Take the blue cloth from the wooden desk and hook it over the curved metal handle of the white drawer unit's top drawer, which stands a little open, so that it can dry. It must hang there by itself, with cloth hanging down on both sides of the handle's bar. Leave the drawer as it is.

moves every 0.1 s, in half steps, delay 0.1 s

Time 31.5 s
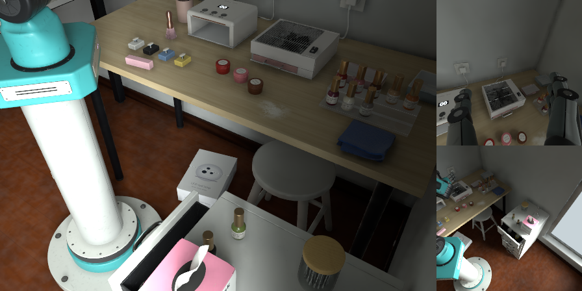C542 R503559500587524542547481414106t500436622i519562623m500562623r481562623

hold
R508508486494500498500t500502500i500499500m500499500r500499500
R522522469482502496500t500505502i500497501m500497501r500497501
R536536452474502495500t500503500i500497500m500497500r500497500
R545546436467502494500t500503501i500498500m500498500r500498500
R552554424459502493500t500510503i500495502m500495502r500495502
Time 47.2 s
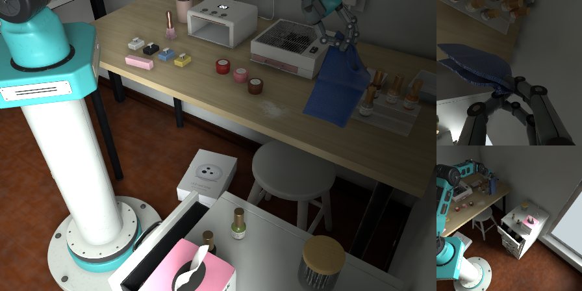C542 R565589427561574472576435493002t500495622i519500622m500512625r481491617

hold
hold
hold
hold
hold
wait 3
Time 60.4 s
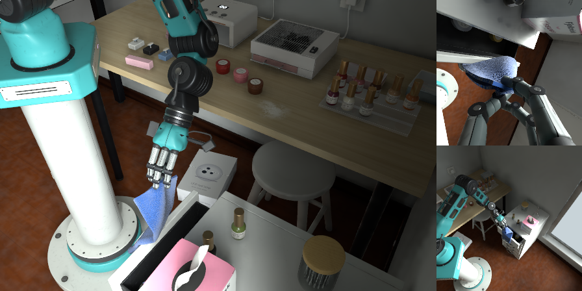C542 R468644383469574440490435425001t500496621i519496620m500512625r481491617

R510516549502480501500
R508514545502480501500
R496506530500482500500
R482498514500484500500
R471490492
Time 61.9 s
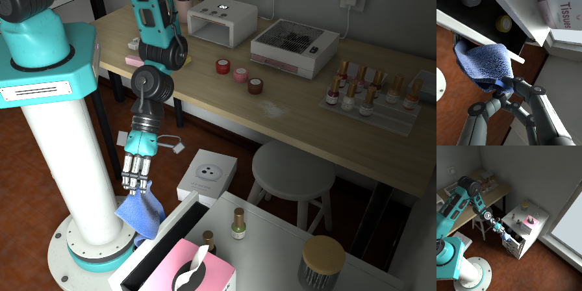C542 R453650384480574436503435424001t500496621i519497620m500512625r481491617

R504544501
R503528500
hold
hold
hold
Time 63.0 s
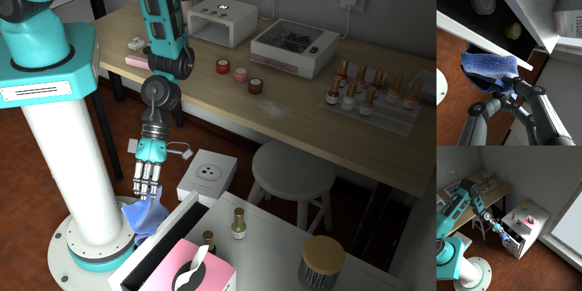C542 R458658387482574435505435424001t500496621i519497620m500512625r481491617

R535480527500492500500
R533482529502492501500
R534486532502490501500
R535488533500488500500
R535492533500488500500
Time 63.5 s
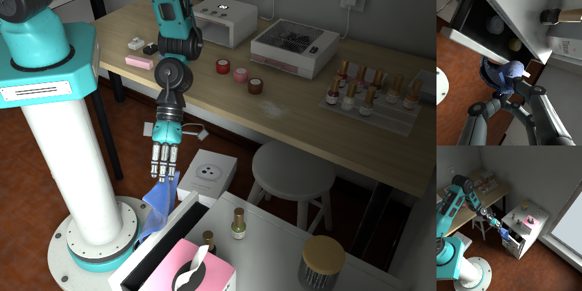C542 R468652395487574435512436424001t500496621i519497620m500512625r481491617

R534494532500488500500
R529494528501488498500
R516496518
R505498507500498500500
hold
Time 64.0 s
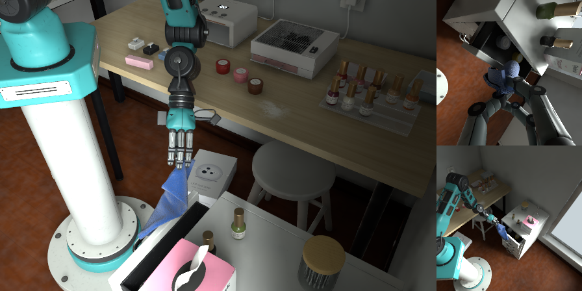C542 R476651403494575434519436426001t500497621i519497621m500512625r481491617

hold
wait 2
R491504508500514500500
R480508515500530500500
R476508517500534500500
R478508518499532502500
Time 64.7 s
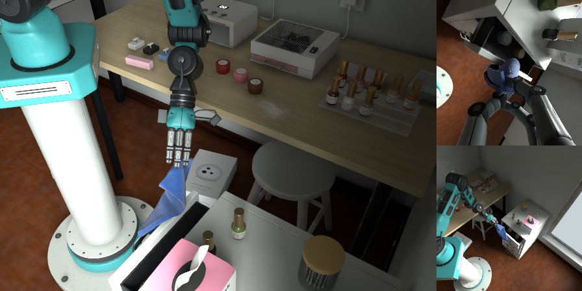C542 R474651405486575435510436424001t500497621i519497620m500512625r481491617

R486506512499520502500
hold
hold
hold
hold
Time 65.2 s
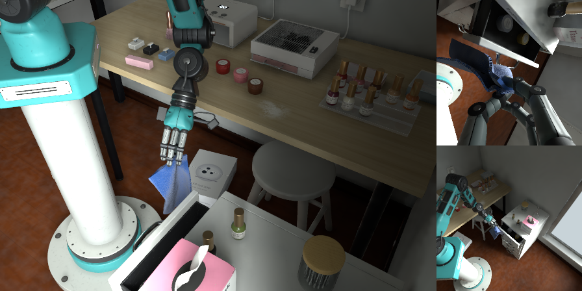C542 R470652407476574437499435424001t500497621i519497620m500512625r481491617

hold
hold
hold
hold
hold
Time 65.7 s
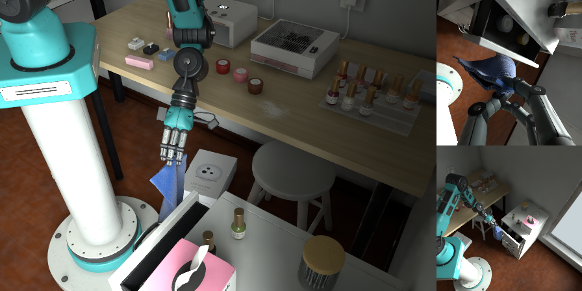C542 R470652407476574437499435424001t500497621i519497620m500512625r481491617

hold
hold
hold
hold
hold
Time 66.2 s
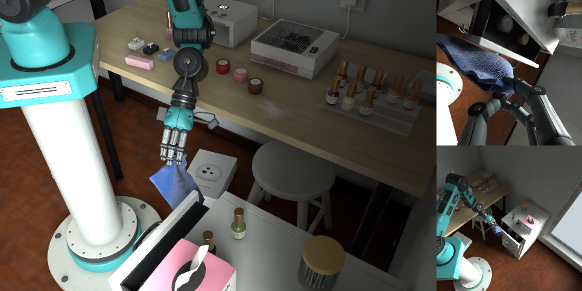C542 R470652407476574437499435424001t500497621i519497620m500512625r481491617

hold
hold
hold
hold
hold
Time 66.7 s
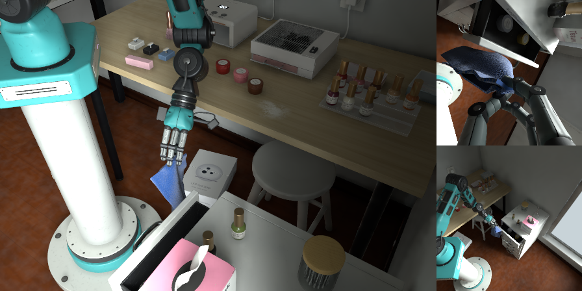C542 R470652407476574437499435424001t500497621i519497620m500512625r481491617

hold
hold
hold
hold
hold
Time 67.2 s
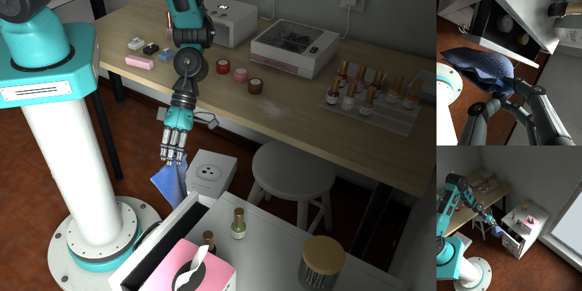C542 R470652407476574437499435424001t500497621i519497620m500512625r481491617

hold
hold
hold
hold
hold
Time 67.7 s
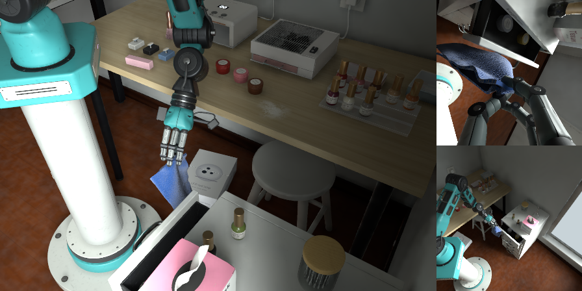C542 R470652407476574437499435424001t500497621i519497620m500512625r481491617

hold
hold
hold
hold
hold
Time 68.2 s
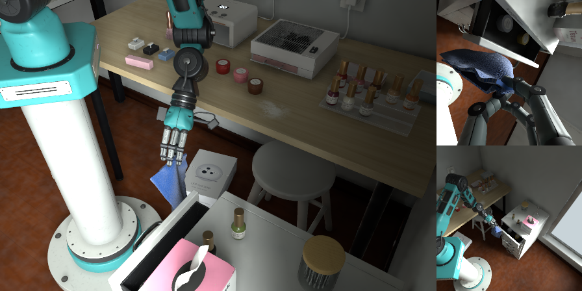C542 R470652407476574437499435424001t500497621i519497620m500512625r481491617

hold
hold
hold
hold
hold
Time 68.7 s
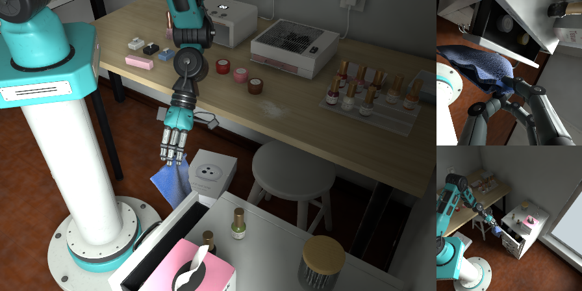C542 R470652407476574437499435424001t500497621i519497620m500512625r481491617

hold
hold
hold
hold
hold
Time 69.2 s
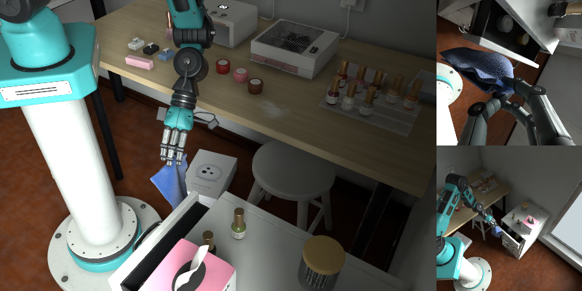C542 R470652407476574437499435424001t500497621i519497620m500512625r481491617

hold
hold
hold
hold
R497476500501502498500
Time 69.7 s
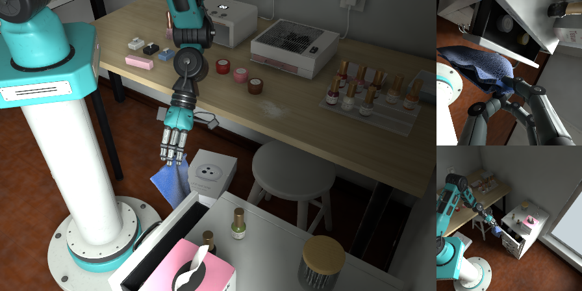C542 R470652407476574437499435424001t500497621i519497620m500512625r481491617

R496454499501504498500
R496444499
R493444499500504500500
R491446493500504500500
R485450483500504500500
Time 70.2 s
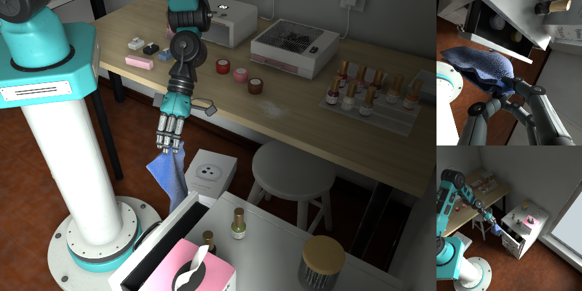C542 R469641407475575438497436424001t500497621i519497620m500512625r481491617

R481460472500506500500
R477470461
R473478456499504502500
R472484452499506502500
R473488451
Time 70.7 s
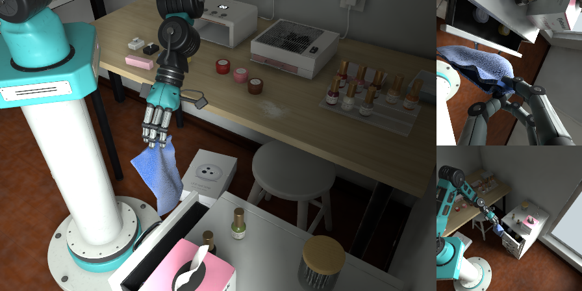C542 R464631399473575439494435424001t500497621i519496620m500512625r481491617

R473492451500504500500
R473496451
R476500450500502500500
R480504448
R485506448500502500500
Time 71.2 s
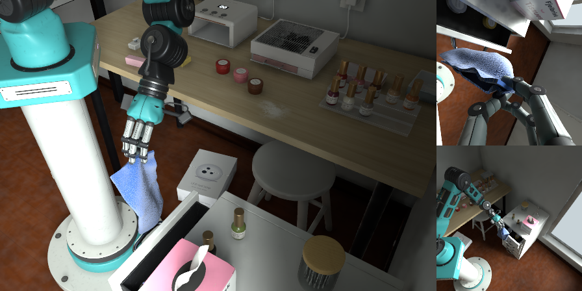C542 R456629385471575440491436424001t500497621i519496620m500512625r481491617

R501510450
R518516458
R528524468
R527526478
R519516489
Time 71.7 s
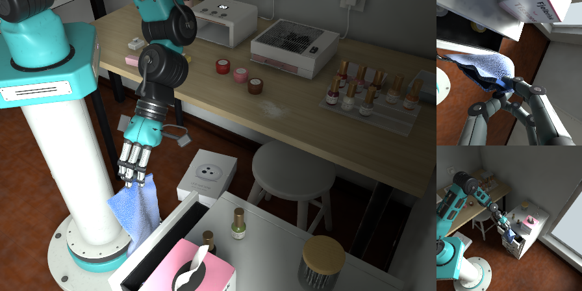C542 R457633372470575441491436424001t500497621i519496620m500512625r481491617

hold
R500502500
hold
hold
hold
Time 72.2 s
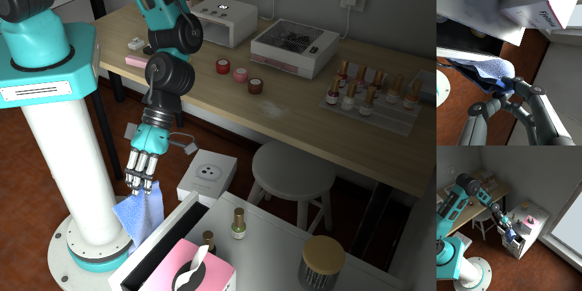C542 R460635371470575440491436424001t500497621i519496620m500512625r481491617

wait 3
R509514515500496500500
R518528529500492500500
R522530537500488500500
R521524542500486500500
R521520545500484500500
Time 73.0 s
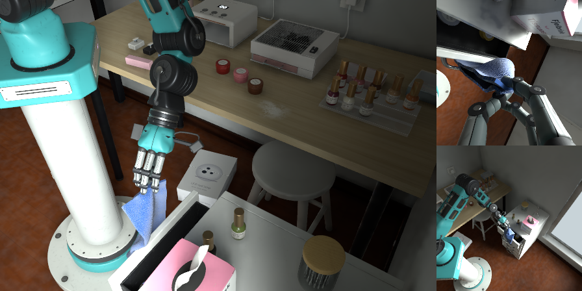C542 R463640376474574439495435424001t500497621i519496620m500512625r481491617

R520518546500482500500
R517518546500480500500
R517518546500480500500
R515516545502482501500
R512514543502484501500
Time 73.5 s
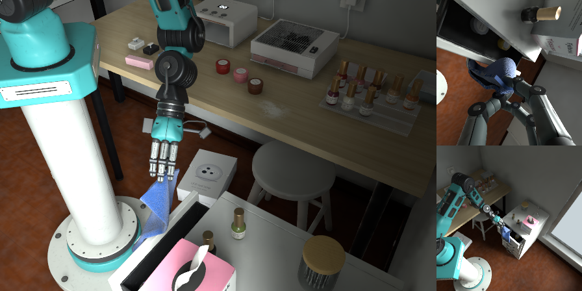C542 R468645388483574435507435424001t500497621i519497620m500512625r481491617

R509508525500490500500
R504502508500496500500
hold
hold
hold
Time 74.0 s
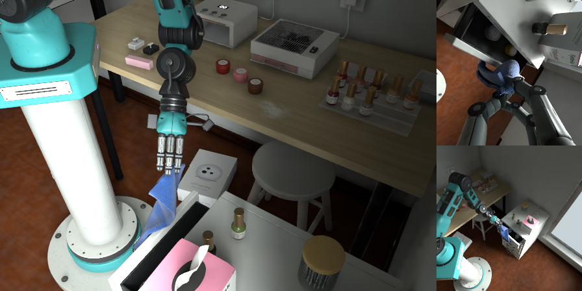C542 R471647395490574434515436425001t500497621i519497620m500512625r481491617

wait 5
R496492499500496500500
R492484497500494500500
R491482495500494500500
R492484497500494500500
R494490498500496500500
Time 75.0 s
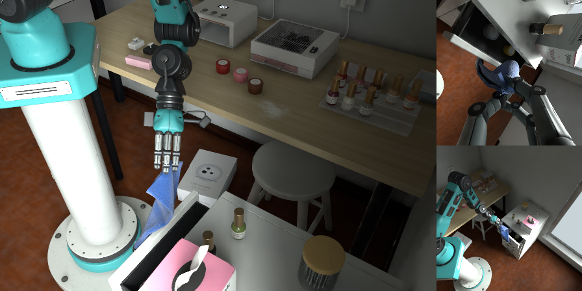C542 R469644394492574434517435426001t500497621i519497620m500512625r481491617

R498498499
hold
hold
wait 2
R508508509500498500500
R515516520
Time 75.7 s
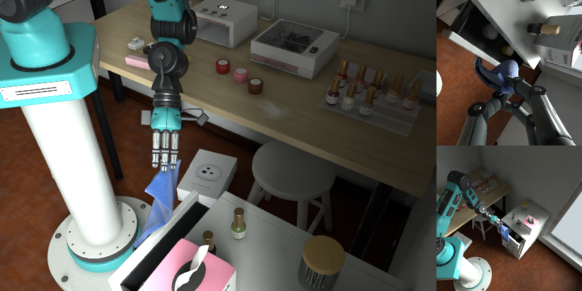C542 R469643394493574434518435426001t500497621i519497620m500512625r481491617

R520518523500498500500
R518518522500496500500
R517518524
R517518521500498500500
R510510510500496500500
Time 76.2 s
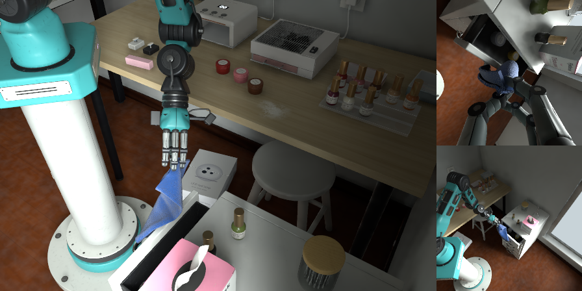C542 R473647399495574433520435426001t500497621i519497621m500512625r481491617

R498500496500494500500
R488492486
R483486479500496500500
R481484475
R480486474500498500500
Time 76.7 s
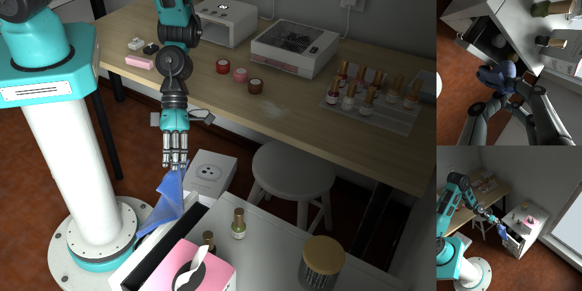C542 R473648399497574433523435427001t500497621i519497621m500512625r481491617

R480488474
R480488477
R488492486
hold
hold
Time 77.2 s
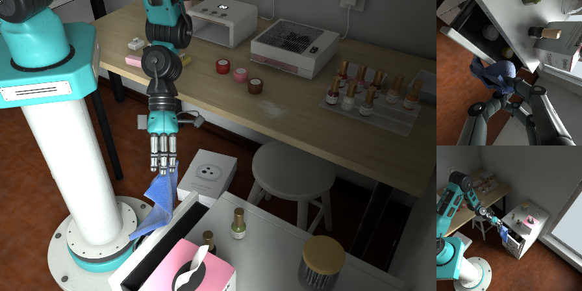C542 R468644392498574433524435428001t500497621i519497621m500512625r481491617

hold
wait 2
R497480495500506500500
R490460490500512500500
R490454487500516500500
R490456484500516500500
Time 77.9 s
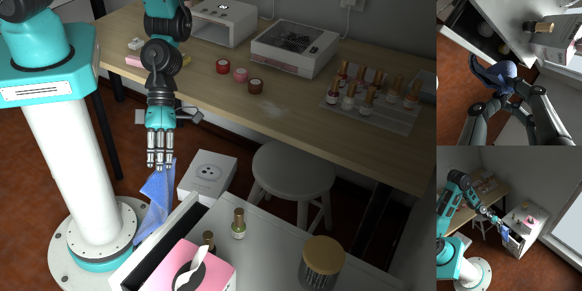C542 R467640391495574433520435427001t500497621i519497621m500512625r481491617

R494462475500516500500
R500472464500518500500
R507488459499518502500
R509500459499514502500
R507504475500508500500
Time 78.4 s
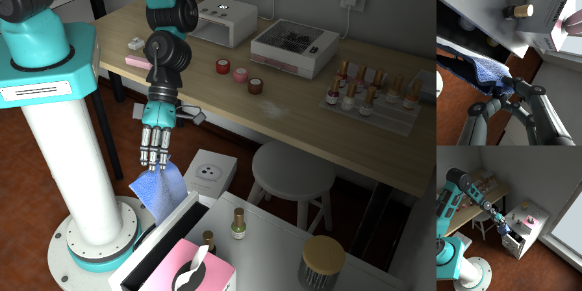C542 R466631382483574435507435424001t500497621i519497620m500512625r481491617

hold
hold
hold
hold
hold
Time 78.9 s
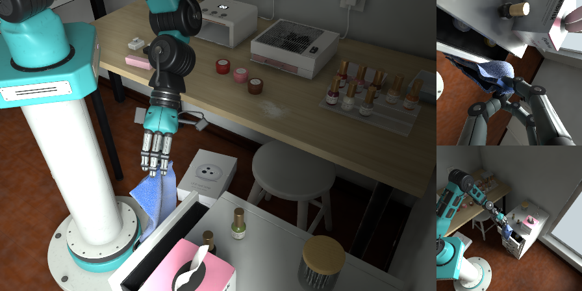C542 R467632380482574435506435424001t500497621i519497620m500512625r481491617

hold
hold
hold
hold
R495512491500494500500
R490526480500490500500
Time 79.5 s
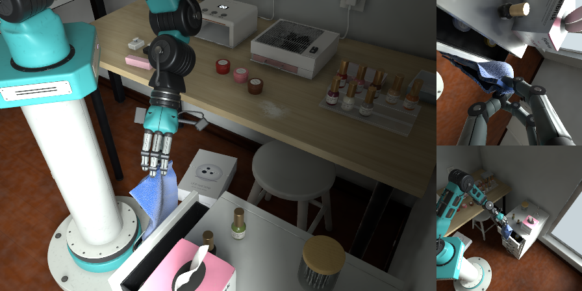C542 R467632380483574435506435424001t500497621i519497620m500512625r481491617

R485528473500492500500
R483524474500494500500
R480522474
R477520474
R476518476
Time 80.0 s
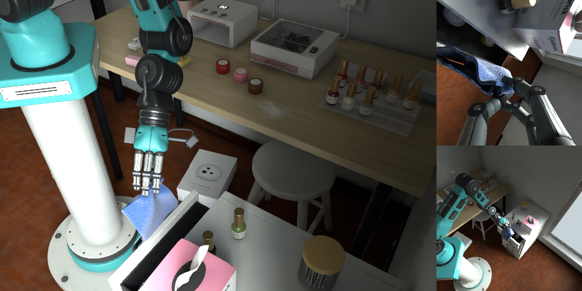C542 R462639373486574434511435425001t500497621i519497620m500512625r481491617

R476516476
R474516475500502500500
R473516476
R472516478500504500500
R473514479
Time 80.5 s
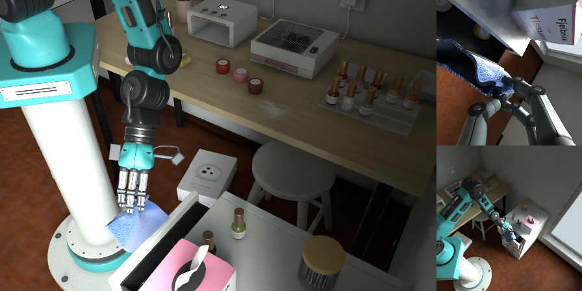C542 R454644366485574434510435424001t500497621i519497620m500512625r481491617

R483508486500502500500
hold
hold
hold
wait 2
R491502493
